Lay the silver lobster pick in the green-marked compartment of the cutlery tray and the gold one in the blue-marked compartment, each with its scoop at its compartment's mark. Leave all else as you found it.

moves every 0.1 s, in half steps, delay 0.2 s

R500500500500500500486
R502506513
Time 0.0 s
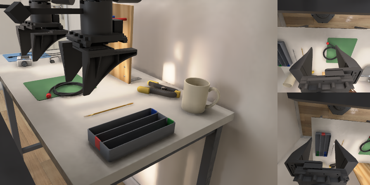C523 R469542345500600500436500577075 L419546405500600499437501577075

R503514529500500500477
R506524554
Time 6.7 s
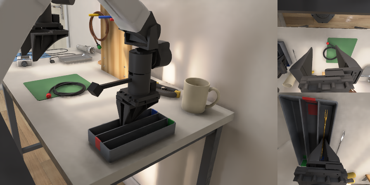C523 R490581374500600500436501577007 L419546405500600499437501577075

R503454515500458500513
R507468528500430500500
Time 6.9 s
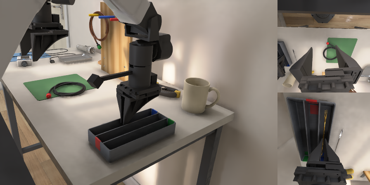C523 R491575374501600500435501576007 L419546405500600499437501577075

R509478538498408500521
R510488545498396500500
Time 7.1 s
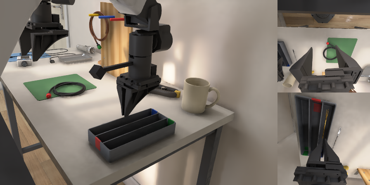C523 R491571376501600500424501565020 L419546405500600499437501577075

R512494547498392502514
R512498547498392502500
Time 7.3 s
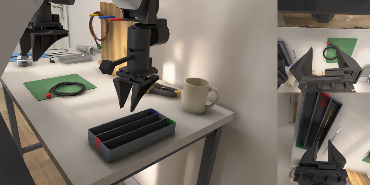C523 R492569380501600500407501538035 L419546405500600499437501577075

R511500549498392500500
R511504549500392500500
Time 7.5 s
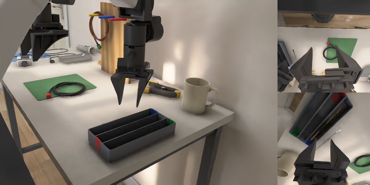C523 R493568384501600500400501503049 L419546405500600499437501577075

R509508548500394500500
R508514544498394500500
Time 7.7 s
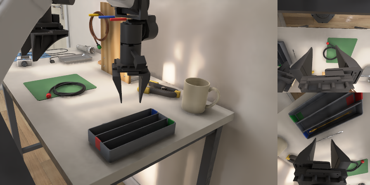C523 R494568389501600500405501468049 L419546405500600499437501577075

R509520540498394500500
R506530532500396500500
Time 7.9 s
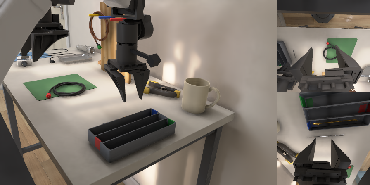C523 R495569393501600500421501438049 L419546405500600499437501577075

R504534521500404500500
R502530511500426500500
